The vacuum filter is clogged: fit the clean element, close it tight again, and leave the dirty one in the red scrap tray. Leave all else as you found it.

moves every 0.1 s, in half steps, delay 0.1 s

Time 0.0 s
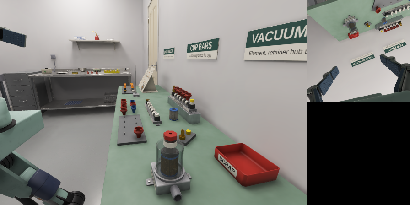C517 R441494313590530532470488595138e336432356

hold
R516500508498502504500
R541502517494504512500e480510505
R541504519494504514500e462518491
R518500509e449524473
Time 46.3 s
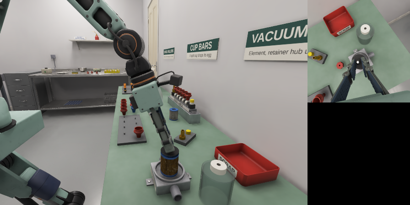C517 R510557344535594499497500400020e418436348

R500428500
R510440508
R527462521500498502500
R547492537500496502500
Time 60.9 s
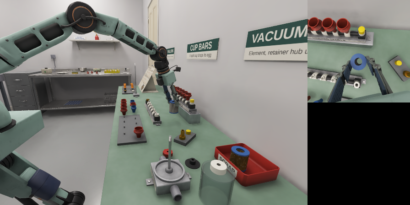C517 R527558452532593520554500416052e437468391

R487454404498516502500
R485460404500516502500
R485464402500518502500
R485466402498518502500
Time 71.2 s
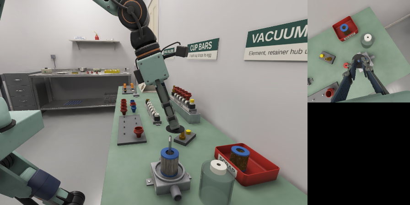C517 R512542346535594499497500400020e412433350

R496516496
hold
hold
hold
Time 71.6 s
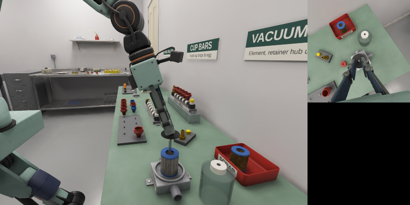C517 R510545344535594499497500400020e411432350

hold
R500502500
R500506500
R500508500
R500510500
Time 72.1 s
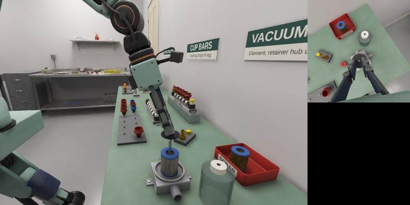C517 R510545344535594499497500400020e412433350

R500510500
R500508500
R500504500
R500502500
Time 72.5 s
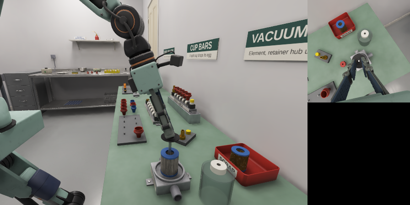C517 R510547344534594499497500400020e413433350

hold
hold
R500520500
R500538500
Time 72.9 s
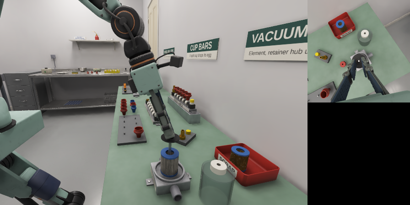C517 R510548344535594499497500400020e413433350

R500548500
R500546500
R500534500
R500522500
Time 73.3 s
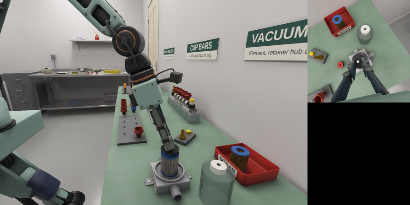C517 R510558344534594499497500400020e418436350

R500510500
hold
hold
R500502500500502500521
hold
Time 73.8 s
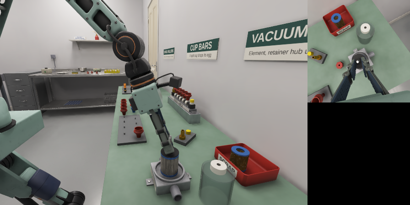C517 R510559344535594499497500400020e419437350

hold
hold
hold
hold
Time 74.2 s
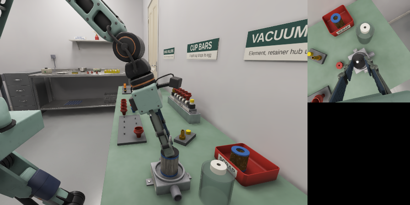C517 R510560344535594499496500400041e419437350

R500490498
R500470498
R518456491500500500519
R545458479500502500500
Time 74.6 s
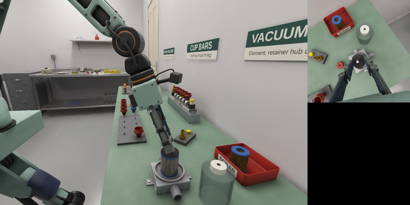C517 R510555344535594499496500400041e418436350

R573470464500506500500
R591480455500508500500
R595490453500508500500
R591500453500508500500
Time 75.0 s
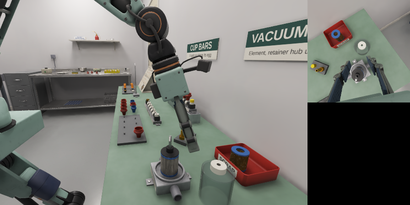C517 R527549335534594497492500400060e424440348

R571512466
R543522479
R518520491
R506508498498502496500
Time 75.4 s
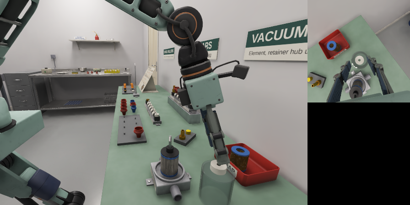C517 R540553329533594496489500401060e437450345

hold
hold
hold
R498524500
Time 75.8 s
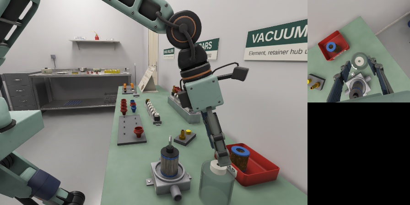C517 R540553329535594495488499401060e437451345

R498544500
R500546500
R500532500
R500518500
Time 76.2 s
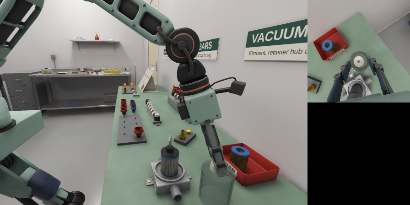C517 R540561329535594495488499401060e439453345

hold
hold
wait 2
R500500500500500500465
hold
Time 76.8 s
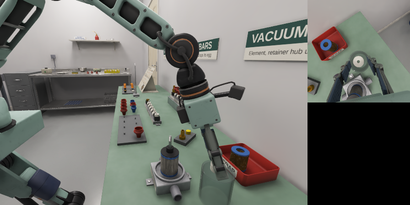C517 R540562329535594495488499401060e440454345

hold
hold
hold
hold
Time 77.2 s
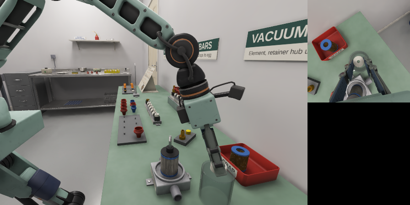C517 R540562329535594495488499401036e440454345

R500494500
R500470500
R498440502500498500500
R492412504
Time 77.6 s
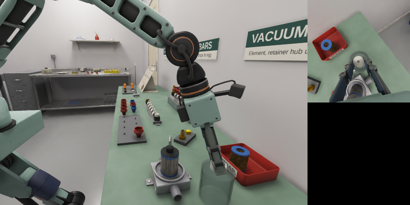C517 R540560329535594495488499401036e439453345

R486396506500496500500
R476390511500496500500
R464392517500494500500
R449406526
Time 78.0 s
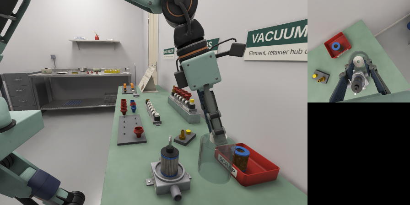C517 R537539330535594496491499400036e430445346

R435418534502496502500
R419438540502494502500
R413462543
R421490538500496500500
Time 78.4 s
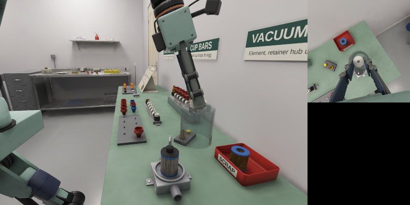C517 R523521337535594498495500400036e414434348

R441514532
R468544517
R490568506
R500586500
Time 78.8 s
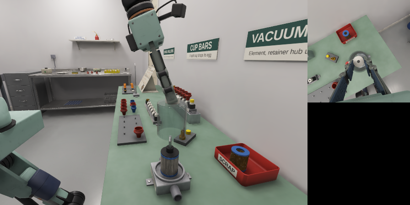C517 R510523344536593498496500400036e403429349

R500592500
R500574500
R500550500
R498522500
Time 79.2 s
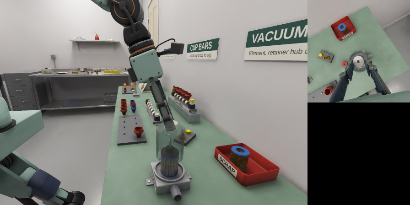C517 R511542344535594499496500400036e410432350

R500506500
hold
hold
hold
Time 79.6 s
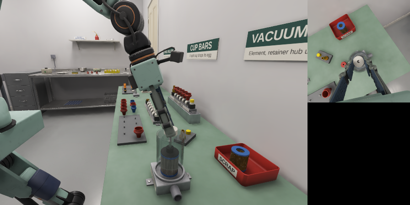C517 R511545344535594499496500400036e411433350

R498500498
R500504498
R500508500
R500510500
R500510500
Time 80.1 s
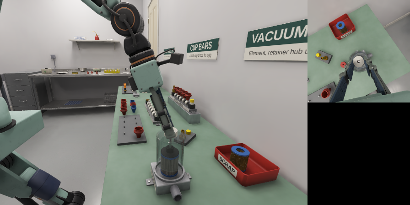C517 R510546344535594499496500400036e412433349

R500510500
R500512500
R500510500
R500510500
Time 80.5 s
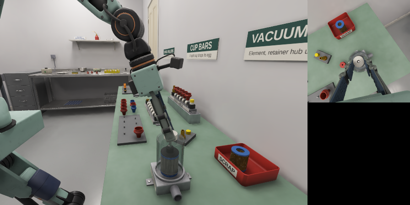C517 R511549344535594499496500400036e413433350

R502508500
R498506500
R496504500
hold
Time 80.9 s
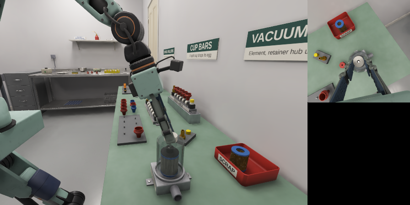C517 R511550344536593499496500400036e414434349

R500502502
R502498500
R502500496
R500504496
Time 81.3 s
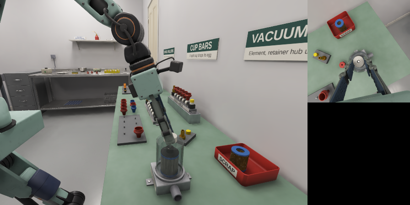C517 R510550344535594499496500400036e414434350

R500508500
R500512502
R500516502
R502500500
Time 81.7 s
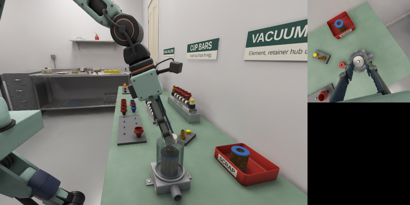C517 R510551344536593499496500400036e414434349

R500500500
hold
hold
hold
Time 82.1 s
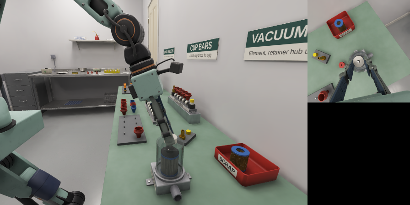C517 R510551344535594499496500400036e414434349

hold
R500500500
R500502502
R500506502
R500508502
R500510500
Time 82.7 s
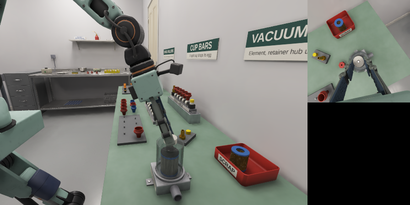C517 R510552344535594499496500400036e415434350

R500510500
R500508500
R500504500
hold
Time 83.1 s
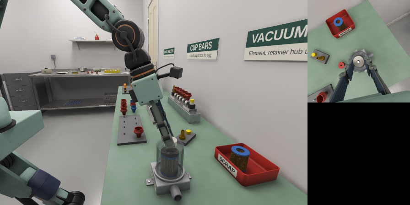C517 R511554344535594499496500400036e416435350

hold
R500504500500500502521
hold
hold
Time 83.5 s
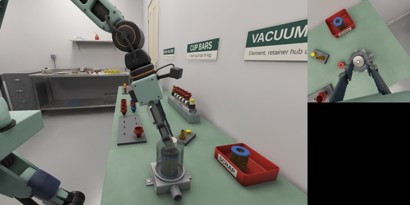C517 R510554344535594498496500400044e416435350

R500500500
hold
hold
R500488500500498500500
R500466500
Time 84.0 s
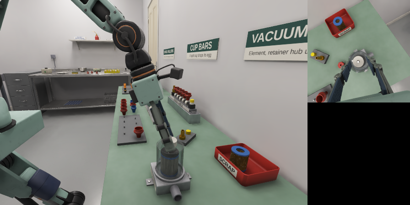C517 R510554344535594499496500400057e416435350

R500454516494482502500
R501456544486458508500
R506472570480436515503
R508494582479418519500
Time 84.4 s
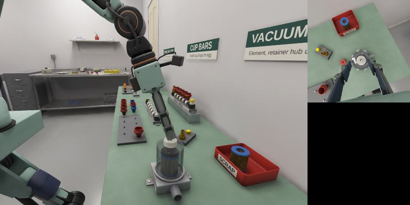C517 R511546348532595499512495401057e413433350

R506520580479410519500
R506540570481408519500
R506554558485406518500
R507566546486406516500
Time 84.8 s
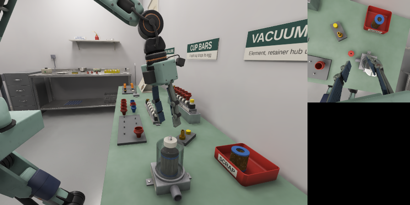C517 R512549365518598501571487431060e422439352

R505578534488406516500
R503588526492408516500
R504582514496426514500
R502566506498452508500
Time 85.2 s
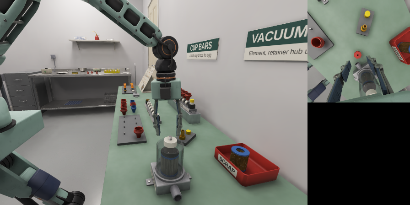C517 R513565373504600500600496494060e437451351

R500542502498476502500
R500516500500492500500
hold
hold
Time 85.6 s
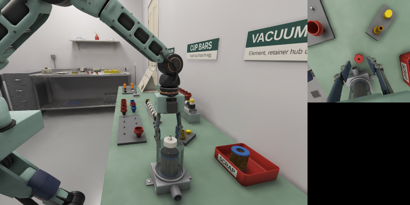C517 R513575374500600500598500518060e443458350

hold
R500526500
R500552500
R500554500
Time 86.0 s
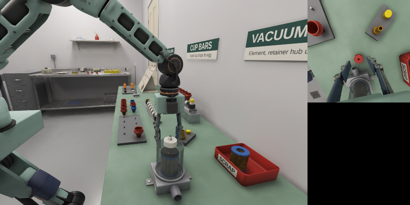C517 R513577374500600500598500518060e444459350

R500536500
R500518498
hold
R500500500
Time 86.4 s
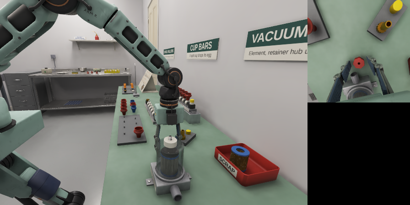C517 R513585374500600500598500518060e447463350

hold
R500500500500500500465
hold
hold
hold
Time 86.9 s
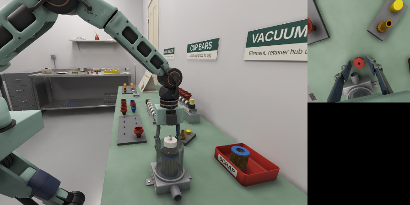C517 R513585374500600500598500518052e447463350

hold
hold
R500496500500498500500
R500476500500494500500
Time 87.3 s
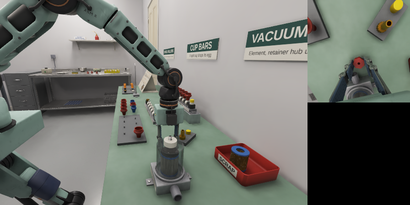C517 R513585374500600500598500518037e447463350

R500452498500486500500
R498426492500464500500
R500412486500442500500
R499404476498424502500
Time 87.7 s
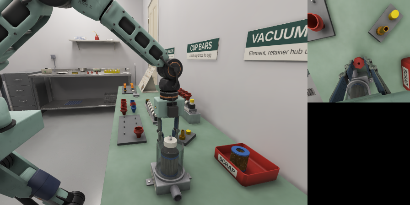C517 R513576373501600500595499531037e443458348

R499408466498416502500
R499414452500412502500
R496424440500412502500
R496434430500414502500
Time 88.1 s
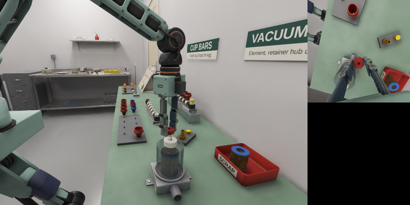C517 R513556366501600500560500580037e436451339

R496446424500420500500
R498464424500436500500
R496484434500454502500
R499504460498472502500
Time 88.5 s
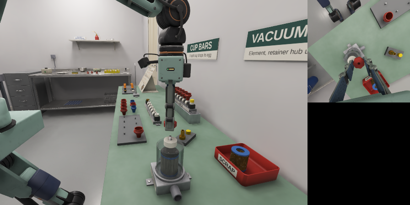C517 R512544350501600501506499600037e430448328

R499516482498488500500
R500516496500496500500
hold
hold
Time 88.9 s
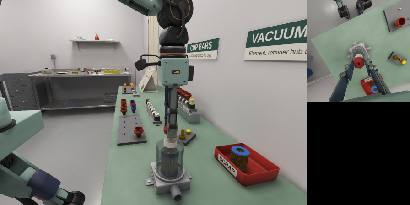C517 R512546344500600500493500600037e430449325

hold
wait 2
R500502500
R500504500
R500508500
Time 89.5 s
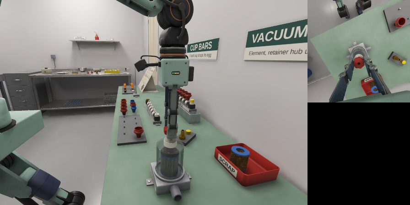C517 R512546344500600501493499600037e430449325

R500508500
R500508500
R500508500
R500510500
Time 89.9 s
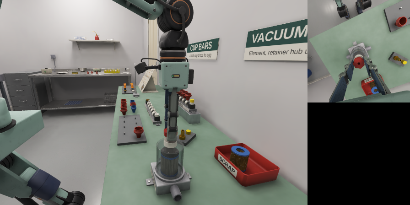C517 R512548344500600501493499600037e431449325

R500508500
hold
R500504500
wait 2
R500504500500544498500
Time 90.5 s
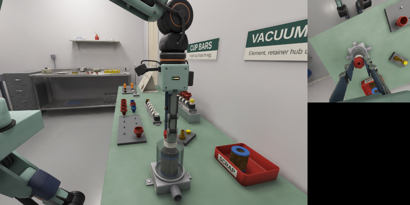C517 R512549344500600501493499600037e431450325

R500504502500590498500
R500504500500608500500
R500504500500608500500
R500504500500610500500
